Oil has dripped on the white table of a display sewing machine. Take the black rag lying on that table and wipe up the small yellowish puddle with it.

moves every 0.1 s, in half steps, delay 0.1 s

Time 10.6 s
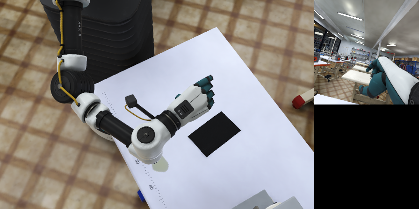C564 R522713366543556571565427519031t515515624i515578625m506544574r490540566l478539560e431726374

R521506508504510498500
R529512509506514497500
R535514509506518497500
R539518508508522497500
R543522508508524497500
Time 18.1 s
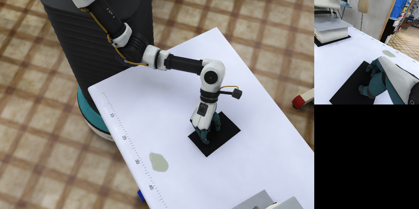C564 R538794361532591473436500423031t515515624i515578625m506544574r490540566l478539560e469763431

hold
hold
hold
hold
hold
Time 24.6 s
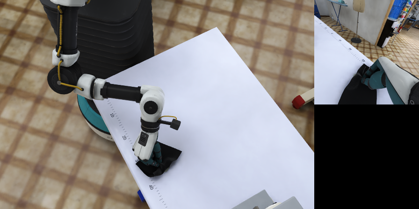C564 R490794336532592476438500421000t516538626i517551625m506545563r490543556l478542551e416755400

R526500455
R528500451
R519500464
R499500488
R483500510
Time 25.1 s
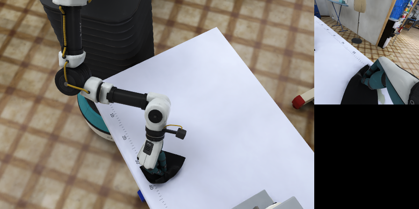C564 R493794329532592476439500421000t516538626i517551625m506545563r490543556l478542551e423755398

R463500532
R452500549
R445500555
R447500555
R458500544
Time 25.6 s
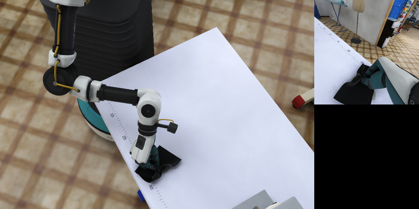C564 R487794333532592475438500421000t516538626i517551625m506545563r490543556l478542551e412751397

R471500529
R491502507
R506502483
R525502462
R537500446
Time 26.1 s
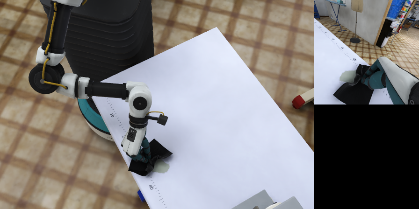C564 R480794339532592475438500421000t516538626i517551625m506545563r490543556l478542551e404747395

R545500440
R545500440
R534502451
R521500468
R501500492
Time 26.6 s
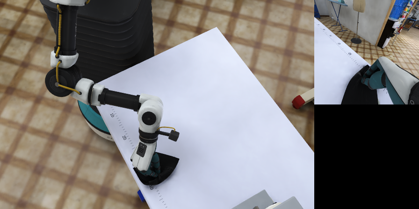C564 R489794326531592476439500421000t516538626i517551625m506545563r490543556l478542551e417751395

R485500511
R467500533
R454502548
R447502557
R449500557
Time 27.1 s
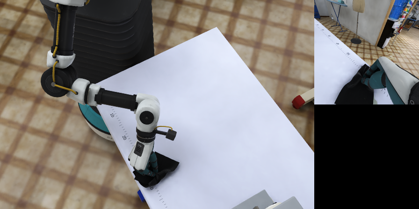C564 R485794329532592475439500421000t516538626i517551625m506545563r490543556l478542551e411748394

R458500546
R473500529
R490502505
R509502485
R525500464
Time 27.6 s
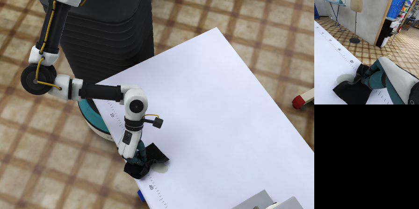C564 R477794337532591475438500421000t516538626i517551625m506545563r490543556l478542551e400740391

R539500446
R545500440
R545500442
R536500452
R523500468
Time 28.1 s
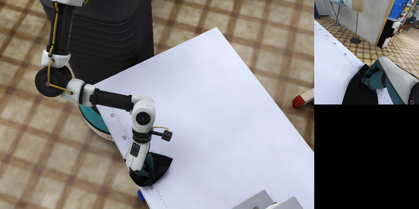C564 R484794326531592476438500421000t516538626i517551625m506545563r490543556l478542551e411747392

R503500492
R485500513
R467500533
R454500548
R449500557
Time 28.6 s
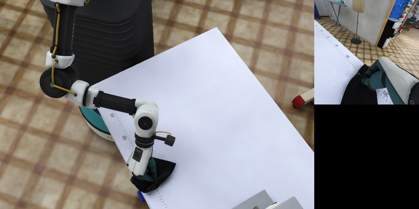C564 R484794324532592475438500421000t516538626i517551625m506545563r490543556l478542551e412746392

R449500557
R458500546
R473500531
R493502507
R509500485
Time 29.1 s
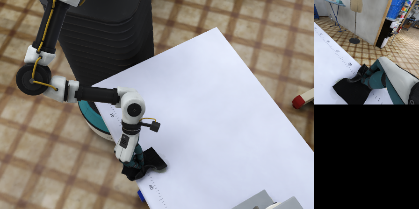C564 R474794335532591475438500421000t516538626i517551625m506545563r490543556l478542551e399733387

R525500464
R534500453
R529500465
hold
hold
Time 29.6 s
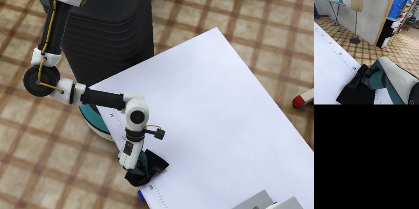C564 R478794328531592476438500421000t516538626i517551625m506545563r490543556l478542551e404739389

hold
R502500500
R506500503
R519500510
R536500521
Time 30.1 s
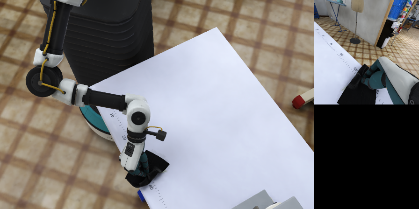C564 R479794327531592476438500421000t516538626i517551626m506545563r490543556l478542551e405740389

R557500533
R574500543
R587500550498502500500
R596500555
R600500559
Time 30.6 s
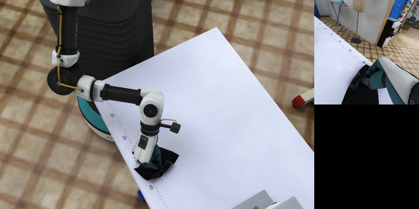C564 R489794333531592476438500421000t516538626i517551626m506545563r490543556l478542551e419756400

R602502559500502498500
R600502559
R600502559
R600502559
R598500557500502500500
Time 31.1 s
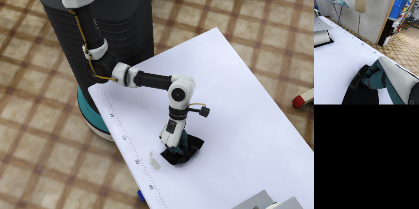C564 R514794347532591474437500422000t516538626i517551626m506545563r490543556l478542551e446766418

R594500555
R583500550
R568500542
R549500532
R528500517
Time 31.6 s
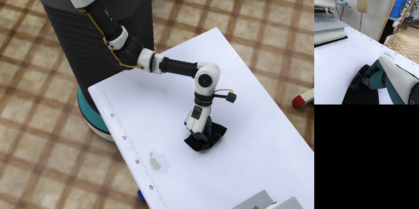C564 R534794359531591474436500423000t516538626i517551626m506545563r490543556l478542551e466764429

hold
R502500504
hold
hold
R490500497500504500500
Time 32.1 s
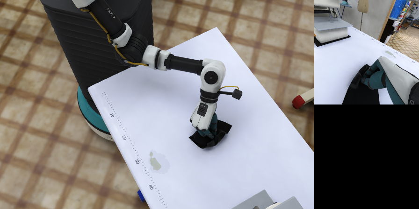C564 R538794361531591474436500423000t516538626i517551626m506545563r490543556l478542551e469763431

R473500490500506500500
R450500479498510500500
R433500472498512500500
R416500464498516500500
R406500459500520500500
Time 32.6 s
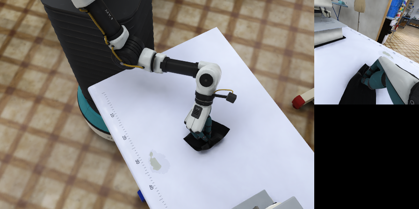C564 R532794358530591472433500426000t516538626i517551626m506545563r490543556l478542551e464764428

R397500453500522500500
R395500454500522500500
R395500452498522500500
R395500454498522500500
R397500453500522502500
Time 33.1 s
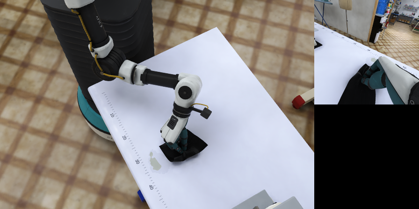C564 R508794346526591467421500438000t516538626i517551626m506545563r490543556l478542551e447766417

R395500454500522502500
R399500453500520502500
R401500455498520500500
R412500460500518500500
R423500467500516502500
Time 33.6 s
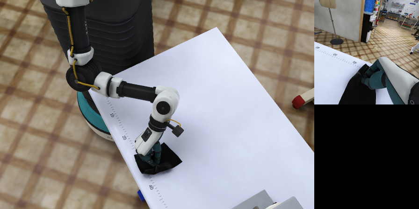C564 R485794335521590463412500452000t516538626i517551625m506545563r490543556l478542551e428760404

R444500485500512502500
R464500503
R472500527i509461474
R470500543
R467500555
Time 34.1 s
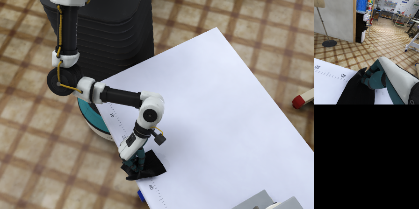C564 R473794332518590461409500459000t516538626i517551626m506545563r490543556l478542551e416753397

R465500560
R473500551
R477500538
R492500517
R502500496
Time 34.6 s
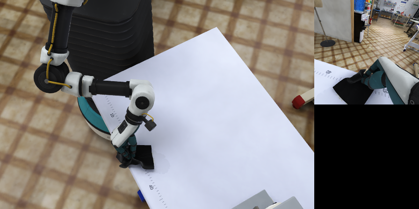C564 R466794343518590460409500459000t515538626i517551626m506545563r490543556l478542551e406750399

R514500475
R522500456
R529500445
R531500441
R528500451
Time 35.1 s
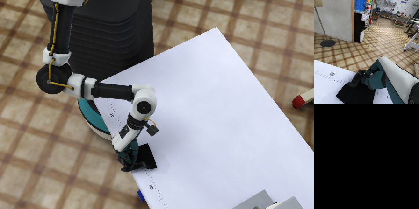C564 R468794337517590461409500459000t515538625i517551626m506545563r490543556l478542551e410751397

R521500464
R509500485
R496500504
R485500528
R474500545
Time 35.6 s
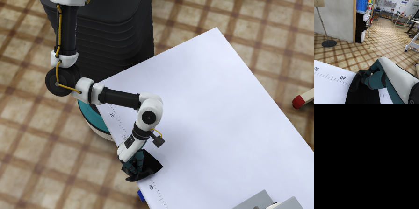C564 R472794330517590461409500459000t515538625i517551626m506545563r490543556l478542551e415751396

R469500557
R467500559
R473500551
R479500538
R492500517
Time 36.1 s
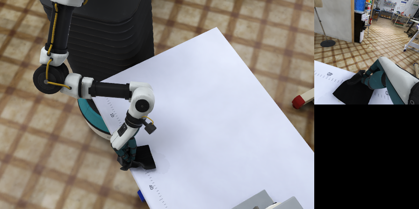C564 R466794341518590460409500459000t515538625i517551626m506545563r490543556l478542551e405749397

R502500496
R514500475
R522500458
R529500447
R531500443
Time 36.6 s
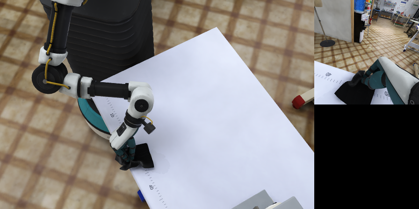C564 R466794339517590461409500459000t515538625i517551626m506545563r490543556l478542551e407749396

R528500451
R521500464
R512500479
R507500489
hold
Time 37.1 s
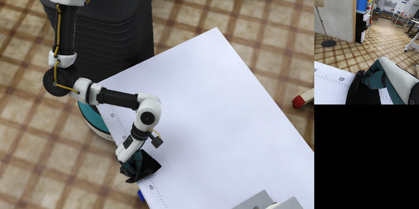C564 R471794329517591461409500459000t515538625i517551626m506545563r490543556l478542551e415751395

hold
hold
hold
hold
hold
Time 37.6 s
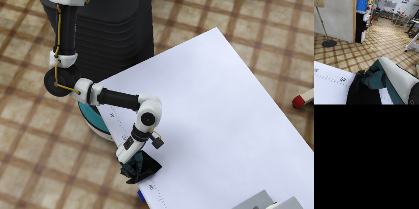C564 R471794329517590461409500459000t515538625i517551626m506545563r490543556l478542551e415751395

hold
R506500503
R519500510500496500500
R538500519500492500500
R557500529500488500500
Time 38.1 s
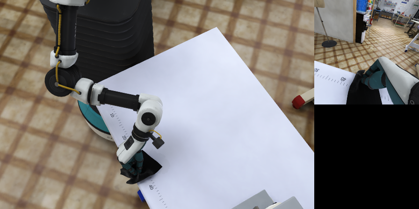C564 R472794329518590461409500458000t515538625i517551626m506545563r490543556l478542551e416752396

R572500535500486500500
R584500542500484500500
R593500546500482502500
R597500549500482502500
R597500547500482500500
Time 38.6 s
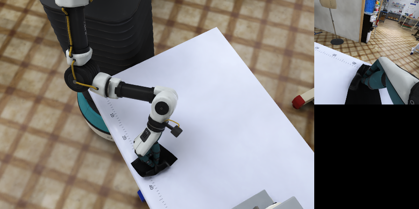C564 R486794336521590463414500450000t515538625i517551626m506545563r490543556l478542551e431761406

R597502547500482500500
R597502547500480500500
R597500549502480500500
R597502549502480500500
R597502549500480500500
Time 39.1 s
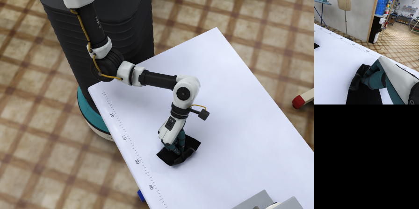C564 R511794348526591467423500436000t515538625i517551626m506545563r490543556l478542551e450766419

R595502547500480500500
R587502544500482500500
R578502539502484500500
R563502532500488500500
R549500526500490500500
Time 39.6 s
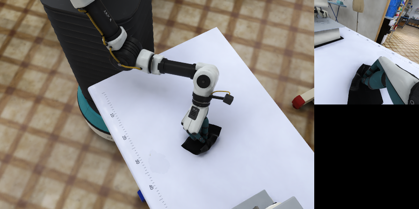C564 R531794358530591472433500426000t515539625i517551626m506545563r490543556l478542551e465764429

hold
R511502507
hold
hold
R500498502t507542476
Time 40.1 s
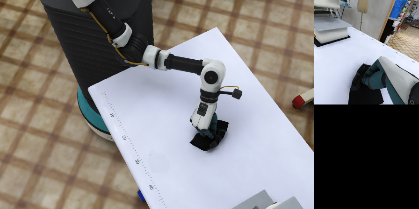C564 R538794361532591473436500423000t514539625i517551626m506545563r490543556l478542551e469763431

Rt505532484i506470483m500499502r500500501l501499501
R500496502t502508495i501496497m500499507r500499504l501498503
Rt501484499i499519500m500499507r500498508l501497506
Rt501479500i498525500m500500506r500499505l501498506
R498494504t501477500i498526499m500501504l500499504
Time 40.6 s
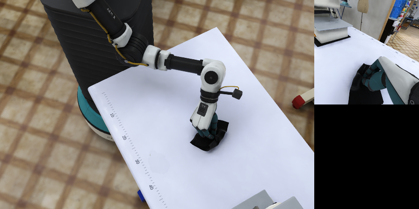C564 R538794361531591474436500423000t514538624i517552625m506544567r490542559l479540553e469763431

R498492502t500489500i499511500m500500502r500500502l500500503
R498490502t500498500i500502500m500499503
R498482502i500498501r500500502
R498472502r500500502
R496456504r500499501
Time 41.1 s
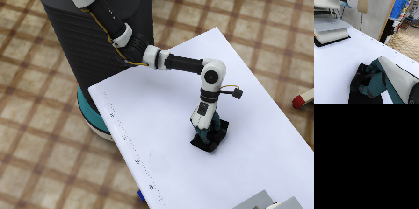C564 R538793361531591474436500423027t515518624i515576625m506543574r490541565l479539560e469763431

R493442507r500499501
R489428511
R485420515
R482418518
R480426520
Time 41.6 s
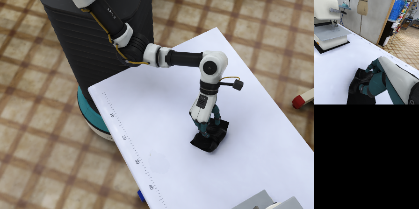C564 R536780362532591473436500423026t515518624i515576626m506543574r490540566l479539560e470762431

R480440518
R483456516
R489472509
hold
hold
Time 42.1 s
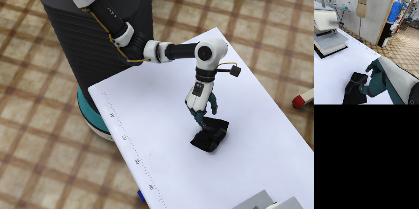C564 R532768365532591474436500423026t515518624i515576626m506543574r490540566l479539560e471762431

hold
hold
hold
hold
hold
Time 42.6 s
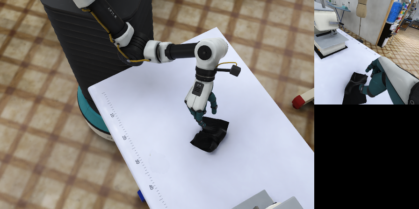C564 R532767365532591474436500423026t515518624i515576626m506543574r490540566l479539560e471762431

hold
hold
hold
hold
hold
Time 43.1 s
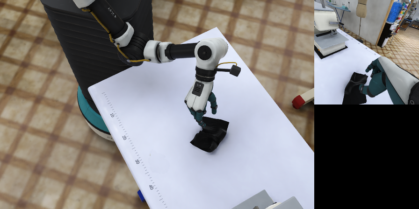C564 R532767365532591474436500423026t515518624i515576626m506543574r490540566l479539560e471762431

hold
hold
hold
hold
hold
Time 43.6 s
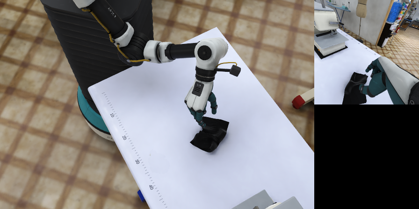C564 R532767365532591474436500423026t515518624i515576626m506543574r490540566l479539560e471762431

done
